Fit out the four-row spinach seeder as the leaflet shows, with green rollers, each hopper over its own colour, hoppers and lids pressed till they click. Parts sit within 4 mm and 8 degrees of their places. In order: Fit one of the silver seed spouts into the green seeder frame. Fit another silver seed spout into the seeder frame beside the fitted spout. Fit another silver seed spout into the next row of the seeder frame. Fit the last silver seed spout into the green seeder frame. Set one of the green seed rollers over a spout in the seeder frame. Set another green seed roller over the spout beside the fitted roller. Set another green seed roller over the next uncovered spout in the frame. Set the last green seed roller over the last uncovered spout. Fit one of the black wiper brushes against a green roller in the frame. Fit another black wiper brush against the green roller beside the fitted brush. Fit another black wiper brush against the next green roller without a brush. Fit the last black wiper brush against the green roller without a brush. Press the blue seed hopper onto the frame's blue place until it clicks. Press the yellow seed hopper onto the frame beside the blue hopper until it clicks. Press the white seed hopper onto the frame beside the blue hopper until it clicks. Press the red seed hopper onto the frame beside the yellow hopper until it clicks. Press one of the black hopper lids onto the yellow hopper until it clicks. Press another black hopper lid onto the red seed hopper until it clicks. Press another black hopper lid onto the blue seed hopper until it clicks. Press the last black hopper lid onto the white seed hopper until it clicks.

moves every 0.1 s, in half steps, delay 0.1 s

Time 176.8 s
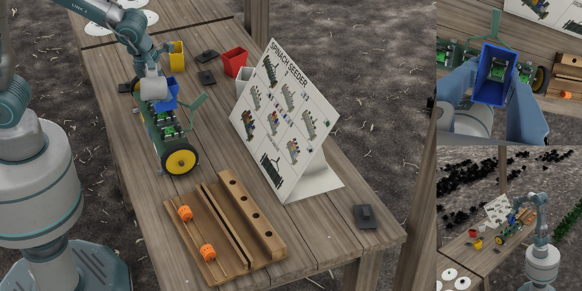C540 R446752603526596509532500405049e345647603

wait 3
R493498500
R488502501
R490508500
R494512499
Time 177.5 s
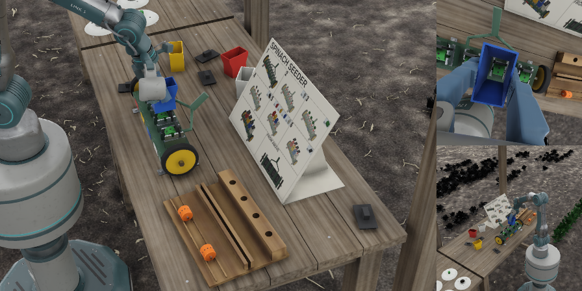C540 R445753603526596509532500405049e344647603

R499516498
R497520500
R496522501499500498500
R496522501
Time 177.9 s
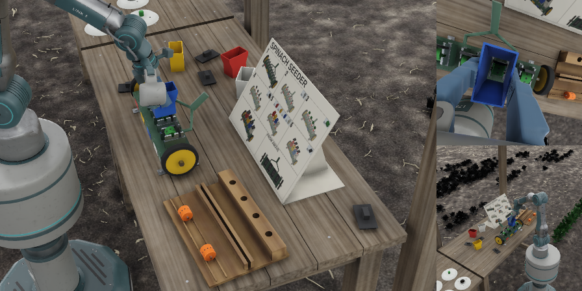C540 R445757603526596509532500405049e346647603

R497518500
R497516500
R497518500
R497518500
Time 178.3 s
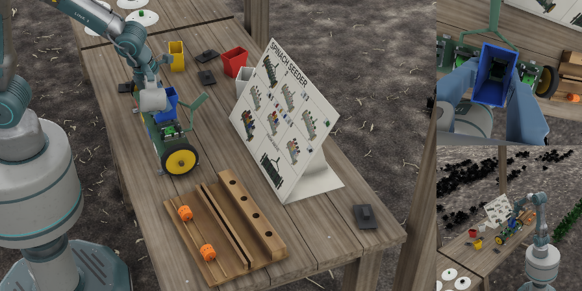C540 R445762603527596509532500405049e348648603

R497518500
R496518501
R496524501
R497530500
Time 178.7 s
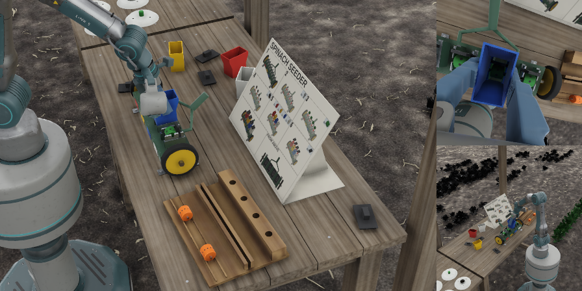C540 R445764603526596509532500405049e350648603

hold
hold
R496512501
R496498501
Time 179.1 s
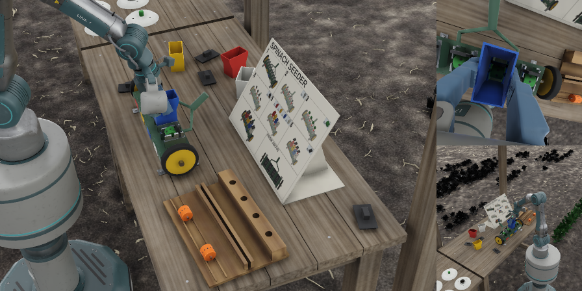C540 R445764603526596508532499405049e351648603

R496494501
hold
R497492500
hold
hold
R497496500
R497500500
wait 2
R497500500500500500510
R497500500500500500507
hold
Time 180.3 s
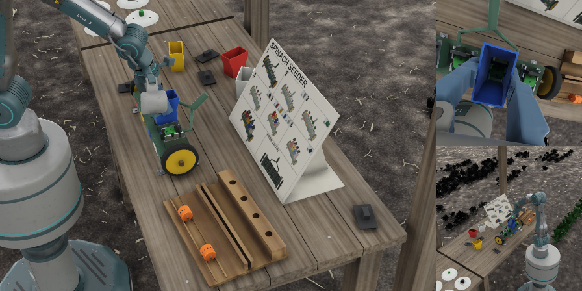C540 R445764603526596508532499405049e350648603

hold
hold
hold
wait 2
R496498501
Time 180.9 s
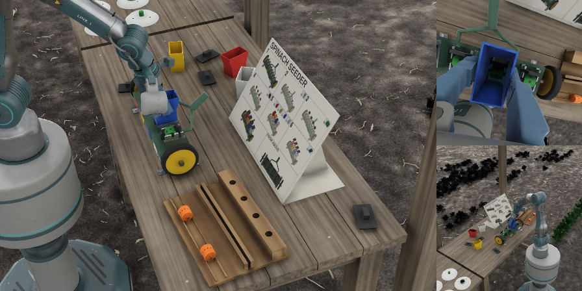C540 R445764603526596508532499405056e350648603

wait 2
R497492500
R498482497
R498464497
R499448498
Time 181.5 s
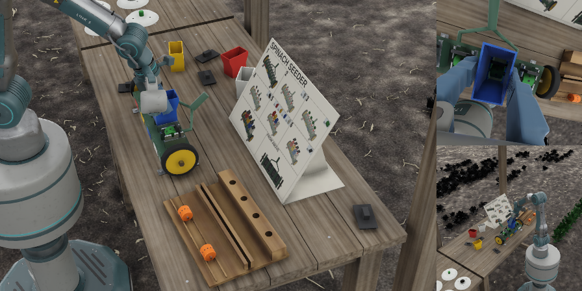C540 R445762603526596508532499405056e349648603

R497432500
R497426507500498500500
R499440540500486503500
R502462578498472504500
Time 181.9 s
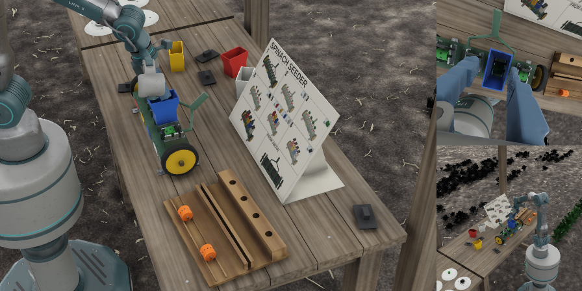C540 R445748604526596508533499406056e343647603

R503488604497464507500
R503506611497464507500
R503520611497464507500
R500524610496464505500
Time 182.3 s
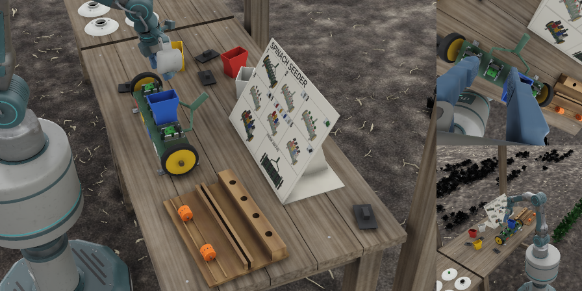C540 R447747625519598511555499417056e346648606

R500526610496466505500
R500526610498466504500
R502528609498464504500
R501528608496464505500
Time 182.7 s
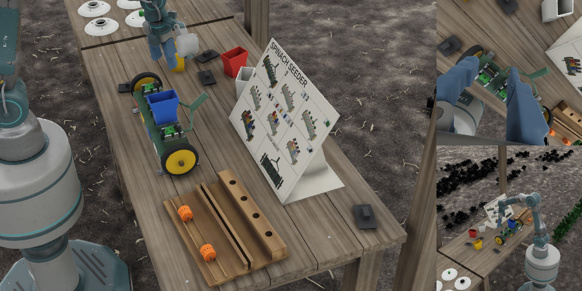C540 R448752648512599511575499434056e356650613

R502528609496466505500
R504526608497466502500
R503526606497464502500
R503526606495464503500
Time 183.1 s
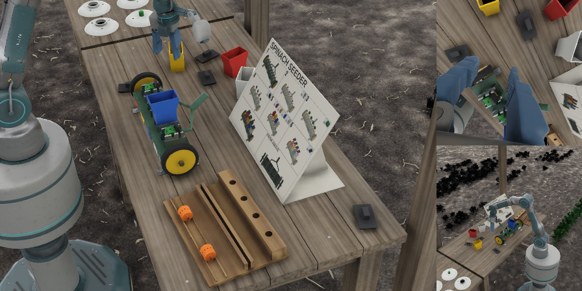C540 R449758671506599509589499455056e367655624

R504526608495466503500
R504526608496466501500
R503526606496466501500
R503526604496466501500
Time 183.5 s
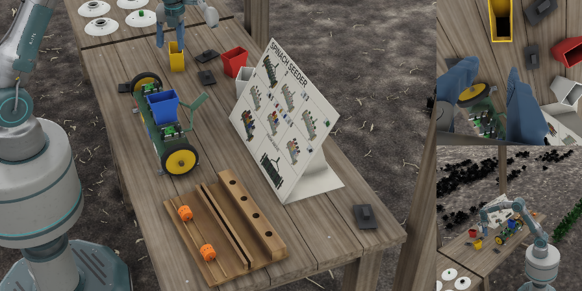C540 R450764694502600505598499480056e376664638

R504528598496466501500
R503530586494470499500
R503526562497478500500
R501520539499486498500
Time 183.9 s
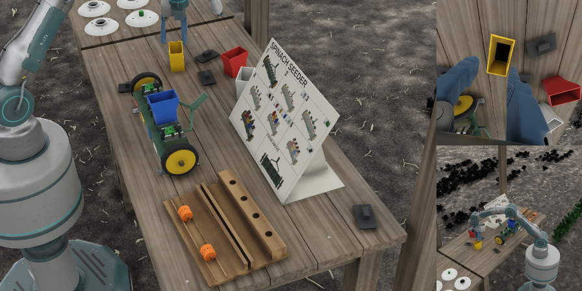C540 R452771715500600500600500503056e383677653

R499508516
R498502504502498499500
hold
hold
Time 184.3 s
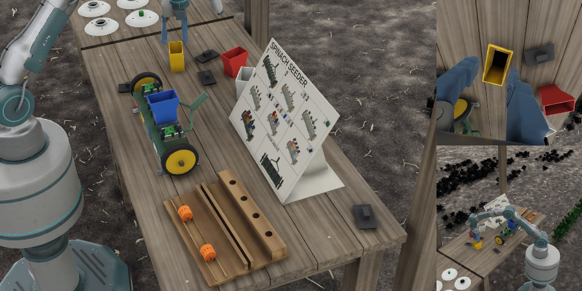C540 R452773718501600500600499508056e384681657

hold
hold
R501496494
hold
hold
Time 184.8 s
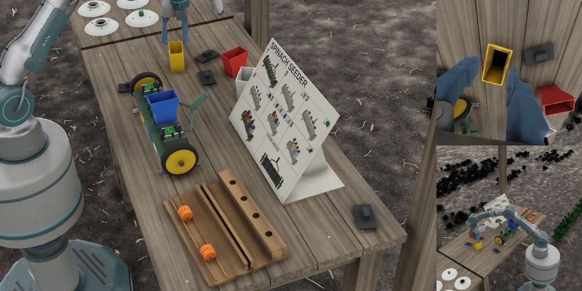C540 R452773718501600500600499508056e384680657

R499498498
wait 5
R496508498500500500508
R494520495498502501500
R495534496
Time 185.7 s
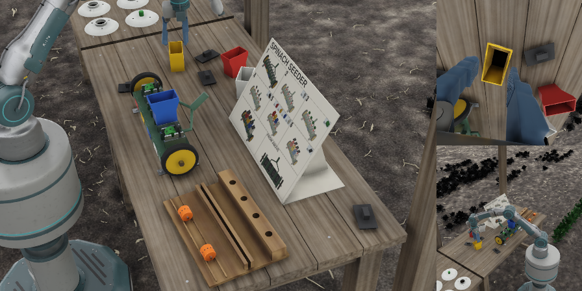C540 R452775718500600500600500508059e385681656

R498542497500500500500
R498546497
R496542498
R494530499
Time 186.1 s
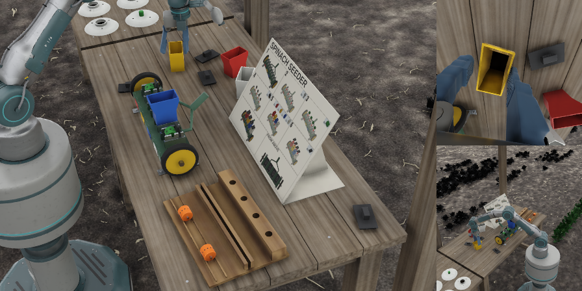C540 R452784717500600499600500507064e386683658

R494518499
hold
hold
hold
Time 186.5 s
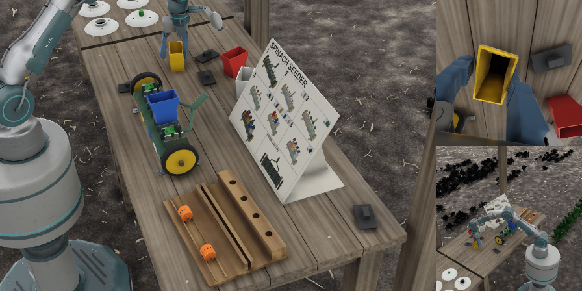C540 R451788717500600500600500507064e387684659

R499498498500500500460
R499498498500500500460
R499498498500500500460
R499498498500500500460
R499498498500500500490
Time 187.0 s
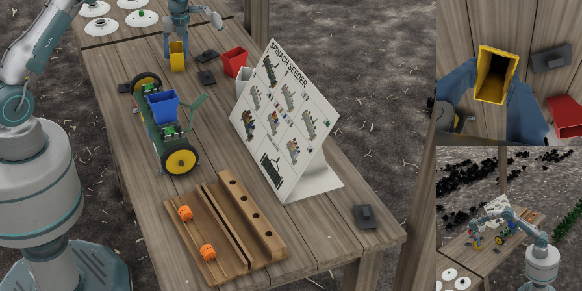C540 R451788717500600499600500507049e387684659

R499498498500500500490
R499498498500500500490
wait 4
R499486498
R499470498
R499448498
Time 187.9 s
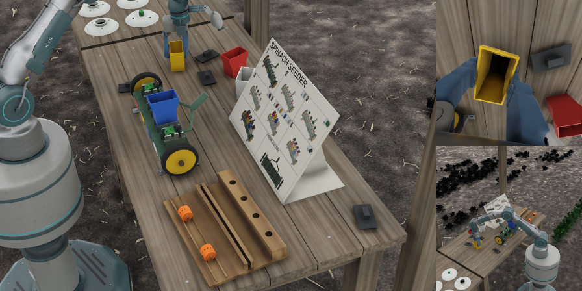C540 R451786717500600499600500507049e387684659

R497434495500498500500
R494438477500486500500
R490454458500474500500
R488462445500466500500
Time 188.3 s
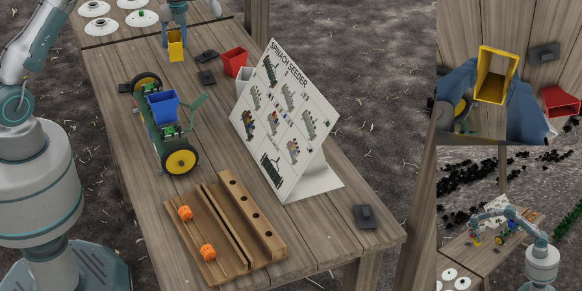C540 R450775714500600499599500514049e384679656

R488464442500464500500
R488464442500464500500
R487464441500464500500
R487464441498462501500
